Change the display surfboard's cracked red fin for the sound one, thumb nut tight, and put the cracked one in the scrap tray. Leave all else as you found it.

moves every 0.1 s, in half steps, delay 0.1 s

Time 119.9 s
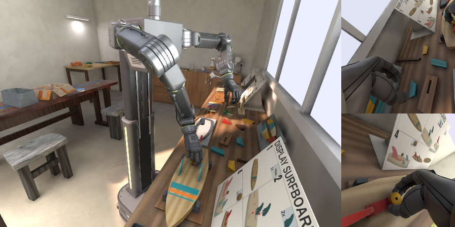C522 R526609393500600500522500402022t512521605i520555605m505556606r492534555l482533550e490506382 L580568468500600500461500592030t512483604i517440605m503439605r489439602l477437592e586493557

R498500500500620500500t502516495i499493498m500493497e527528530
R498498500500632500500t503517495i499492498m500492497r500500498l501500498e531526532
R498498502500638500500m500493497r500500498e534520535
R498498502500640500500r500500498l500500498e531514532
R498498502500642500500r500500498l500500498e529510530
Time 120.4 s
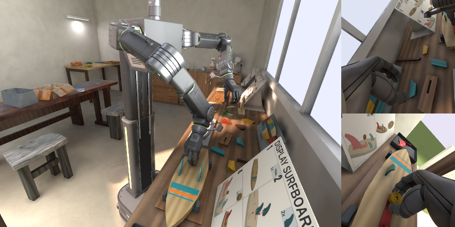C522 R526609393500600500440500420020t512522604i521555605m505555605r492534552l483533547e494512387 L580568468500600500461500592030t512483604i517440605m503439605r489439602l477437592e586493557

R498498502500640498500e517510519
R498498502500640498500r500500498l500500498e508514512
R498498502500640498500
R498498502502640498500
R498498500502640498500i498492497r500501499l500501499e464524477
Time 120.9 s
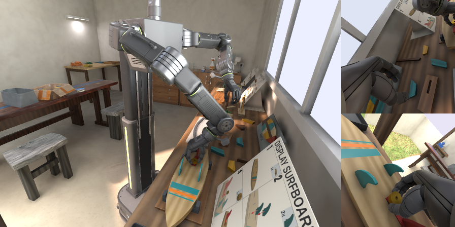C522 R526609393501600499400501508020t512522604i521555605m505555605r492533549l482533544e497514390 L580568468500600500461500592030t512483604i517440605m503439605r489439602l477437592e585493557

R498500500502638498500
R498498500500638500500
R498498500500638500500
R496498499500638498500t502516495m500493498r500501499l500501499
R496498497500638498500
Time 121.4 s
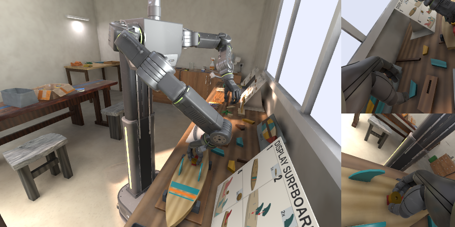C522 R526609394500600499452501588020t513523604i520555605m505555605r492534548l482534543e487517384 L580568468500600499461500592030t512483604i517440605m503439605r489439602l477437592e585493557

R496498497500632498500
R496498497502624498500
R496498499503612496500r499501499
R498498500501604496500
R498498500500598498500
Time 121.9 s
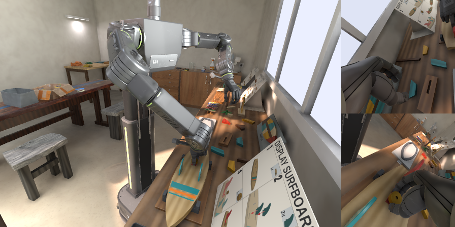C522 R526609393499600499538501593020t512523604i520556605m505556605r492536547l482535542e468515374 L580568468500600499461500592030t512483604i517440605m503439605r489439602l477437592e585493557

R498498500500596498500
R498498502500594498500
R500498502500592498500
R500498502500592498500
R500498502500592498500e544454502
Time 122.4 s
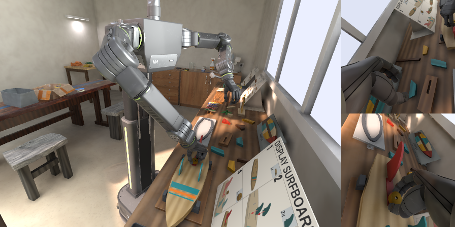C522 R526609393499600500588501548020t513522604i520555605m505555605r491536547l482535542e462508370 L580568468500600500461500592030t512483604i517440605m503439605r489439602l477437592e586493557

R498498500498594498500e532476504
R496498499498594500500e509504504
R496498499498594502500e489526502
R496498501498592502500e473548503
R496498501500594502500e474560507
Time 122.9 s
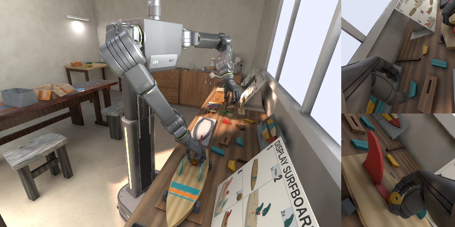C522 R527609393501600500598499483020t513521604i520554605m505554605r491536547l482535542e467505371 L580568468500600500461500592030t512483604i517440605m503439605r489439602l477437592e586493557

R496498501500596502500
R496498501500604500500
R498498502500610500500e529556528
R497498504498610500500
R497498504498600500500
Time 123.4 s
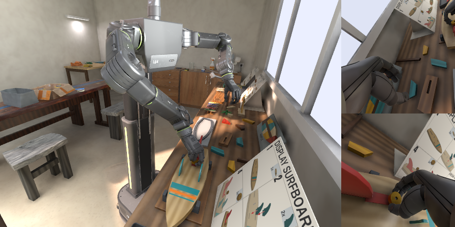C522 R526609393500600501562501421020t512522604i520555605m505555605r491536547l482535542e465517373 L580568468500600500461500592030t512483604i517440605m503439605r489439602l477437592e586493557

R497498504498570500500e530532524
hold
hold
hold
hold
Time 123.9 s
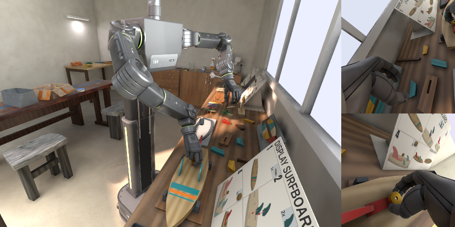C522 R526609393500600500528500404020t512522604i520555605m505555605r491536547l482535542e470523378 L580568468500600500461500592030t512483604i517440605m503439605r489439602l477437592e586493557

Rt501513497i499494499m500495498
R500498502500498500500t500504499i500498499m500498499
R500494502500486500500t500499500i500501500m500501500
R500488502500470500500t500498500m500501500
R500486502500436500500t500498500i500502500m500502500
R500488502500406500500t500498500i500502500m500502500
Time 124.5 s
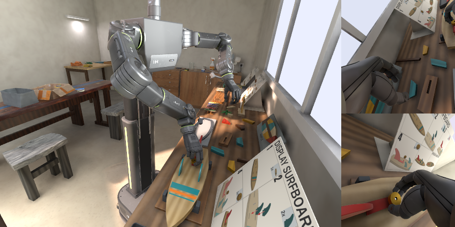C522 R526608393500600500537500407024t512520604i520557605m505557605r491536547l482535542e470522377 L580568468500600500461500592030t512483604i517440605m503439605r489439602l477437592e586493557

R498492502502380500500t500496500i500505500m500505500r500499501l500500501e427466468
R496494501500366500500t501496500l500499503e418468470
R494494501500358500500r500500504l501499505
R496492501500356498500r500499503l500499504
R498490500500354498500r500499506l500500502
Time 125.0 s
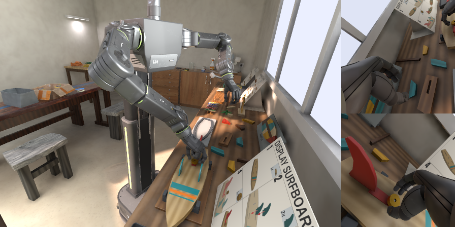C522 R527607394499600499595501468033t513516604i520562605m505562606r491535549l482534546e458514371 L580568468500600500461500592030t512483604i517440605m503439605r489439602l477437592e586493557

R498490500502354498500l500500501
R498490500500354500500r500500504l501500501
R498490500500356500500e588458517
R498492500500356502500r500500501l500500501e574498520
R496494499499354504500l500500501e554528525
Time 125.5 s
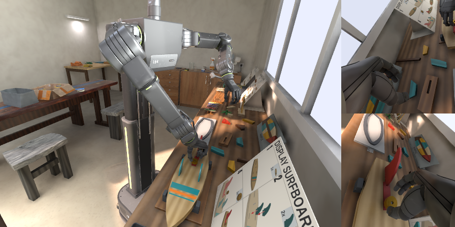C522 R527606394502600499576499565034t513516604i520562605m505563606r491534555l482533548e467502370 L580568467500600500461500592030t512483604i517440605m503439605r489439602l477437592e586493557

R493500497499354506500l500500501e549556530
R491500494497356506500e552566536
R493502495497356504500e571560546
R494500497497356504500
R498500500497356504500
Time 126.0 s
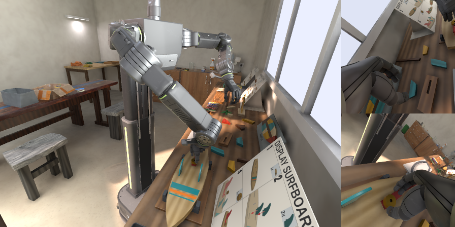C522 R527606394501600500483501599034t513516604i520562605m505563606r491534555l482533549e478510376 L580568467500600500461500592030t512483604i517440605m503439605r489439602l477437592e585493557

R500498502498356502500
R500498502498356502500
R498498502498356502500
R498500500498354502500
R498502500498354502500e552472538
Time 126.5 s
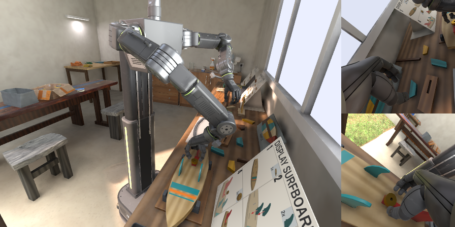C522 R526606394502600500407502537034t513516604i520562605m505563606r491534555l482533549e493512386 L580568468500600500461500592030t512483604i517440605m503439605r489439602l477437592e585493557

R500502500498354502500
R498504502498354502500
R498504502498354502500e520472512
R496504499498354502500e499482494
R498506500500356502500e474500475
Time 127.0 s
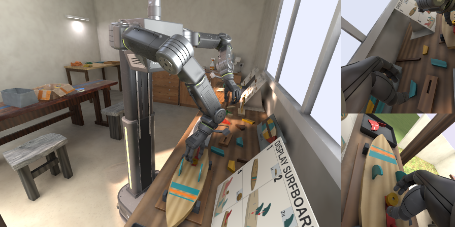C522 R526607393501600500420500439034t513516604i520562605m505563606r491534555l482533549e501505392 L580568468500600500461500592030t512483604i517440605m503439605r489439602l477437592e586493557

R498506502500356500500e449514456
R499506504500360500500e447510455
R499504504500370498500
R499508504500396498500e465494471
R497510504500426498500e466504475
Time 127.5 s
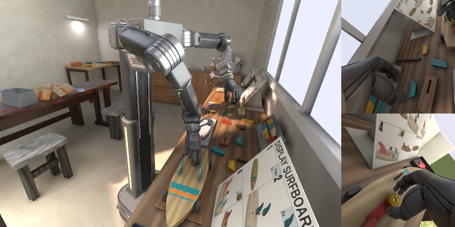C522 R526608393500600500506500400034t513516604i520562605m505563606r491534555l482533549e494505385 L580568468500600500461500592030t512483604i517440605m503439605r489439602l477437592e586493557

R495510503500458500500e473512483
R496506501
hold
R498500500500498498500
hold
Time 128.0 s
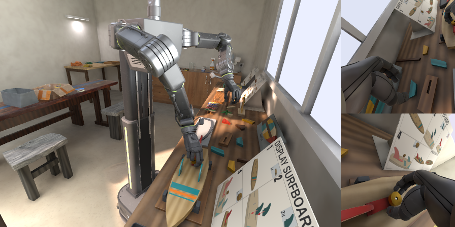C522 R526609393499600500531500405034t513516604i520562605m505563606r491534555l482533549e489506382 L580568468500600500461500592030t512483604i517440605m503439605r489439602l477437592e586493557

hold
hold
Rt500504500i500496500m500494499l501499501
hold
Ri500496501m500495500
R496498501500502500500t500503500i500496500m500496500
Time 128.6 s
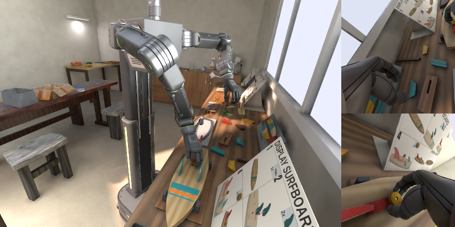C522 R526609393500600500531500405026t513519604i520559605m505558605r491534555l482533550e489506381 L580568468500600500461500592030t512483604i517440605m503439605r489439602l477437592e586493557

Rt500503500i500495500m500496500
R496500501500506500500i500494500m501500500
R498500500500532500500t500499500i499499500m500499500
R498500502500564500500t500506499i499497499m500496499r500500499l500500499
R498500502500598500500t501513497i498494498m499493497r500500497l500500498e516532521
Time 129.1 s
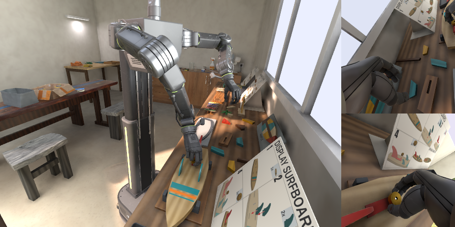C522 R526609393500600500522500402023t513520604i520556606m505556606r491534555l482533550e489506382 L580568468500600500461500592030t512483604i517440605m503439605r489439602l477437592e586493557

R498500502500620500500i499494498e527528530
R496500501500632500500t502514496i499494498m500493497l501500498e529526532
R496498501500636500500t502515496i499493498m500492497r500500498l501501498e536518535
R496498501500638500500t502516496r500500498e533510533
R498498502500640498500r500500498l500500498e529508528
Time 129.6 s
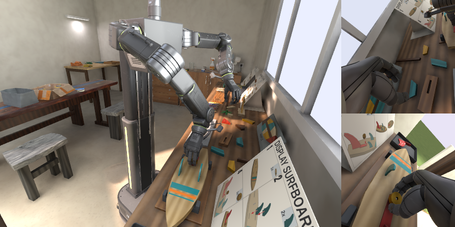C522 R526609393500600500440500420020t512522604i520554605m505555605r492534552l483533547e494512387 L580568468500600500461500592030t512483604i517440605m503439605r489439602l477437592e586493557

R498498502500640498500r500500498l500500498e517510519
R500498502500640498500e510514514
R500498502502640500500r500501498l500501498
R500498502502638500500
R498498502502638498500
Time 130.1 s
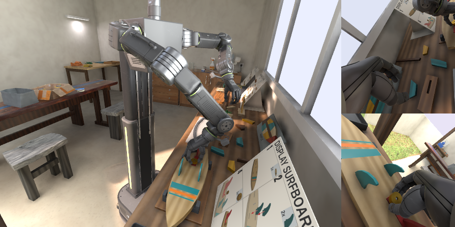C522 R526609393501600499400501508020t512523604i520554605m505556605r492534549l482534544e497514391 L580568468500600500461500592030t512483604i517440605m503439605r489439602l477437592e586493557

R496498501500638498500r500501498l500501499
R496500499500640498500e439508456
R496500499500640498500
R496498499502638498500
R496498497502636498500
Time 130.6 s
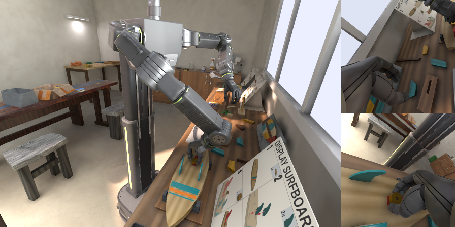C522 R526610394500600498452502588019t512523604i520554605m505556605r492535547l482535543e487517383 L580568468500600499461500592030t512483604i517440605m503439605r489439602l477437592e585493557

R498498498502630498500
R498498498500622498500
R498498498500612498500
R496498497500604498500
R498498500501598496500
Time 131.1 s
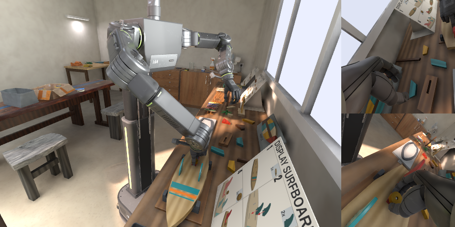C522 R526609393499600499538502593019t513523604i520555605m505556605r492535547l482535543e469515374 L580568468500600499461500592030t512483604i517440605m503439605r489439602l477437592e586493557

R498498500501596496500
R498498502500594498500
R500498502500594498500
R500498502500592498500
R500498500500594498500e542456502
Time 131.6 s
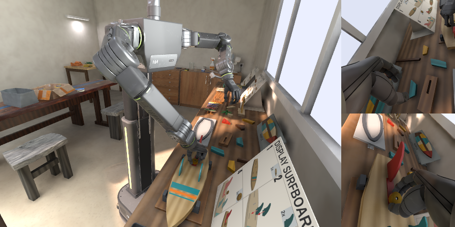C522 R526610394499600500588501548019t513523604i520554605m505555605r492535547l482535543e462508370 L580568468500600500461500592030t512483604i517440605m503439605r489439602l477437592e586493557

R498498500498594498500e530476504
R496498497498594500500e511504504
R496498499498592502500e487526502
R496500499500592502500e473548503
R494500499500594502500
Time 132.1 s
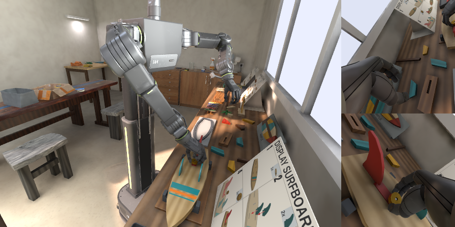C522 R527609393500600500599500483020t513522604i520554605m505555605r492535547l482535543e467505371 L580568468500600500461500592030t512483604i517440605m503439605r489439602l477437592e586493557

R494500499500598500500
R496498501500604500500
R496498501498610500500
R495498503498610500500e535556531
R495500503498600500500
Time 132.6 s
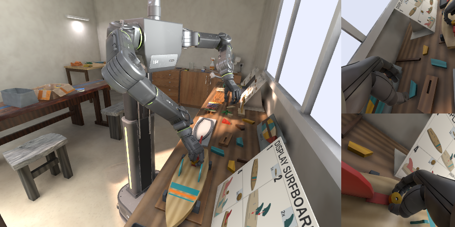C522 R526609393500600501562500421019t512522604i520554605m505555605r492535547l482535543e465516373 L580568468500600500461500592030t512483604i517440605m503439605r489439602l477437592e586493557

R497498504498570500500
hold
Rt503516495r500501500
Rt503510497i499496499m500495498
hold
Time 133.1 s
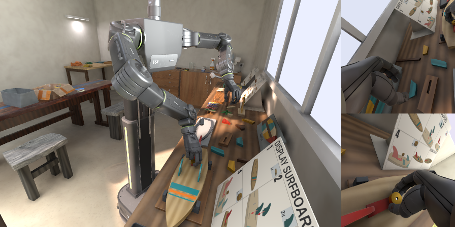C522 R526609393500600500528500404019t512523604i520554605m505556605r492536547l482535543e470523378 L580568468500600500461500592030t512483604i517440605m503439605r489439602l477437592e586493557

Rm500494498
Rt501505499i500497499m500497499
Rt499500500i500499500m500499500
R498496502500492500500t500499500i500501500m500501500
R496492501500480500500t500499500i500502500m500502500
R496488501500456500500t500498500i500502500m500502500e485472483
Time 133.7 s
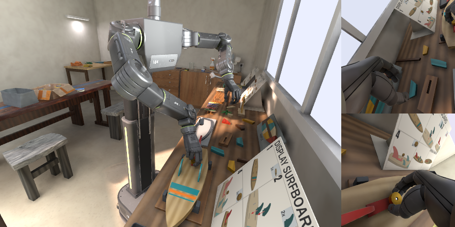C522 R526609393500600500530500405023t512521604i520556606m505557606r492536547l482535543e470523378 L580568468500600500461500592030t512483604i517440605m503439605r489439602l477437592e586493557

R498488500500426500500t500497500i500503500m500503500
R498490500502398500500t500495500i500506500m500505500r500498502l500500502e445460469
R498492502502378500500m500504500r500498503l500499503e424466469
R496492501502368500500t500498500r500498505l501497504e419472475
R496492501500364498500r500499504l501499504e447458478
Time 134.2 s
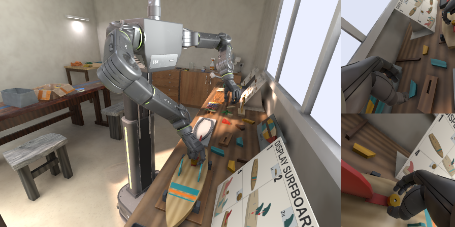C522 R526608393499600500579501439033t512516604i520562606m505563606r492534549l482534545e462517373 L580568468500600500461500592030t512483604i517440605m503439605r489439602l477437592e586493557

R496492499500364498500l500500503e489440482
R498492502500364498500r500500502l500500502e529428487
R498492500500364500500r500500502
R498492500500362500500l500500501
R496492499500362500500r500500502l500500501
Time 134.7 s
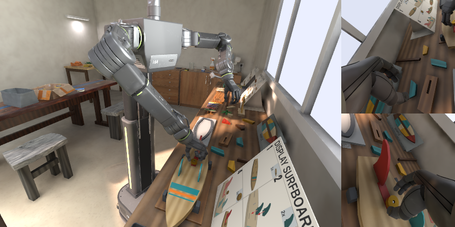C522 R526607394500600499595500530034t512516604i520563606m505563606r492533554l482533549e460506369 L580568467500600500461500592030t512483604i517440605m503439605r489439602l477437592e586493557

R496492499502362502500e568496519
R496494499500364502500e553526522
R494498499499364504500e544550527
R493500497497364504500e547566531
R495502495497364504500e559560542
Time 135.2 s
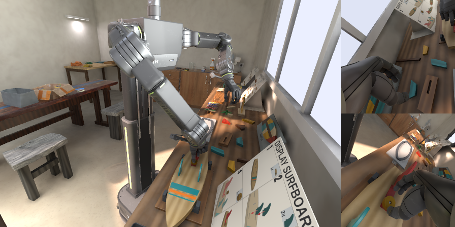C522 R526605394502600500529500596034t512516604i520563606m505563606r492533556l482533550e472505373 L580568468500600500461500592030t512483604i517440605m503439605r489439602l477437592e586493557

R494502497497364504500
R498500500497364504500
R500498502498364502500
R500498502498364502500
R500498500498364502500
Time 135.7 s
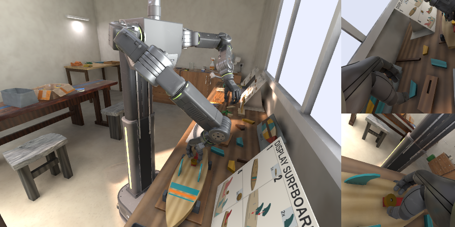C522 R526606393501600500438501578034t512516604i520563606m505563606r492533556l482533550e486513381 L580568468500600500461500592030t512483604i517440605m503439605r489439602l477437592e586493557

R498500500498364502500
R498502500498364502500e559478542
R498504502498362502500
R500504500498362502500
R498504500498362502500e527474517
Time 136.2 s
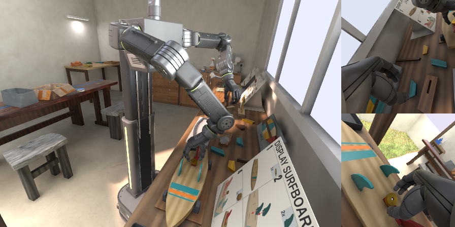C522 R526607393501600500400501493034t512516604i520563606m505563606r492533556l482533550e498510390 L580568468500600500461500592030t512483604i517440605m503439605r489439602l477437592e586493557

R498504500498362502500e513478507
R498504502500364502500e494488491
R498506502500366502500e478496477
R497506504500372500500e462508466
R497508504500390500500e454516463
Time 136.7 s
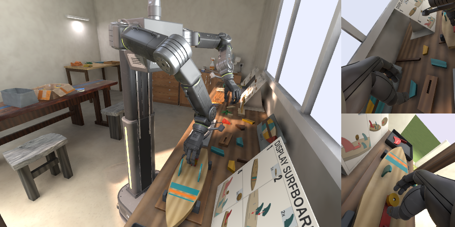C522 R526608393500600500449500414034t512516604i520563606m505563606r492533556l482533550e500505390 L580568468500600500461500592030t512483604i517440605m503439605r489439602l477437592e586493557

R499510504500416498500e459518470
R498510502500446498500
R498508502500470498500
hold
hold
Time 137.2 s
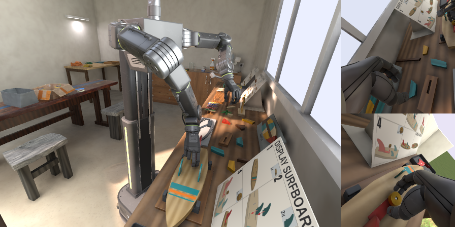C522 R526609393500600500495500400034t512516604i520563606m505563606r492533556l482533550e493507385 L580568468500600500461500592030t512483604i517440605m503439605r489439602l477437592e586493557

hold
R498498500
Rt500502500i500496500m500497500
Rt500505500i500494500m500494500
R496498497500502500500i500494500
Rt500504501i500494500m500494500
Rt500504500i500494499m500494499
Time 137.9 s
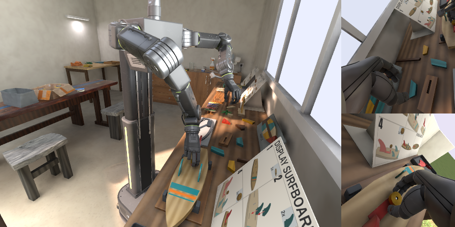C522 R526609393500600500496500400026t512520604i520558606m505558606r492533556l482533550e493507384 L580568468500600500461500592030t512483604i517440605m503439605r489439602l477437592e586493557

Rt500504500i500498499m500499499
R498500502500506500500t501506498i499496499m500497498r500500499
R498500502500532500500t501513496i498493498m500494497r500500498l500500498
R498500502500564498500t502518494i498490497m500491496r500500497l501500498
R498500500500598498500m500491497
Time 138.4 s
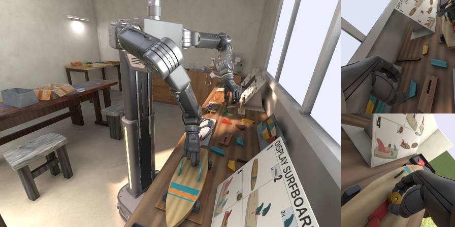C522 R526609393500600500491500400021t512522604i520555605m505556605r492533555l482533549e493508385 L580568468500600500461500592030t512483604i517440605m503439605r489439602l477437592e586493557

R496500499500620500500i499490497r500500498l501501498e518528524
R496498501500634500500r500500498l500500498e527518530
R498498502500638500500r500500498l500500498e529510530
R498498502500640500500e522510524
R498498502500640498500t504517495r500500498l500500498e512512514
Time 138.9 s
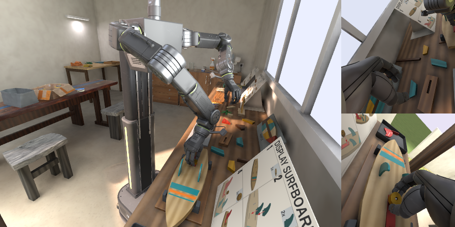C522 R526610393501600500421500438020t511522604i521554605m506555605r492533551l482533546e496513389 L580568468500600500461500592030t512483604i517440605m503439605r489439602l477437592e586493557

R498498502500642498500
R498498500500642498500e479522490
R498498500502640498500t504517495r500501498l500501499
R498500500502640498500
R498498500502640498500
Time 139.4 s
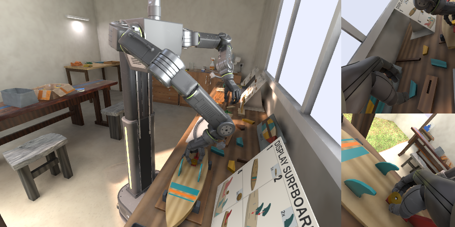C522 R526610393501600499406501533020t512522604i521554605m506555605r492533549l482533544e494516389 L580568468500600500461500592030t512483604i517440605m503439605r489439602l477437592e586493557

R498500500500640500500
R496498497500640500500t504518495m499493498r499501499l500501499
R496498497500638498500e408492446
R496498497500634498500
R496498499500626498500
